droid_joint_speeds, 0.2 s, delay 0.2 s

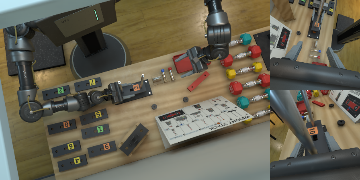R joints 75 24 -108 105 -3 -7 -109, 487 90 77, 14 90 -41, 99 -16 0, 56. L joints 126 52 -126 86 -63 58 -145, 527 342 286, -10 -63 -77, -99 15 0, 72. Torso joints 696. Base. Camera 703 11 1311, -16 8 -98, 42 91 0

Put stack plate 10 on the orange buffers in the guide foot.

[-0.01, 0.00, 0.00, -0.02, 0.00, 0.01, -0.01, 0.58, 0.00, -0.01, 0.00, -0.01, 0.00, 0.01, 0.00, 0.35, 0.000, 0.000, 0.000, 0.00]
